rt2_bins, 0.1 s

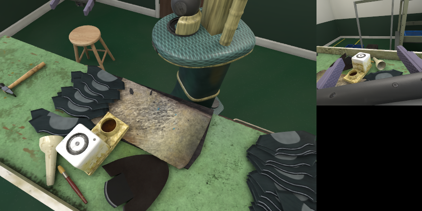R 487 -88 400, 46 88 -9, 88 -45 13, 110. Camera 406 645 758, -19 -52 -84, -94 34 0

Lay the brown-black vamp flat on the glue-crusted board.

0 128 128 119 128 128 128 0
